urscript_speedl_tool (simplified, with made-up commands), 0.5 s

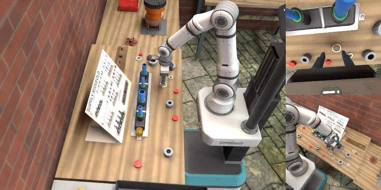R 127 1193 1088, 0 100 -1, 7 1 100, 55. Base. Camera 1276, 1 78 63, 100 -1 0

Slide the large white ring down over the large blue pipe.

speedl(in_tool([-0.009, 0.020, 0.058, 0.00, 0.00, 0.00]), a=5)
rq_move(127)
set_base([0.000, 0.000, 0.000])
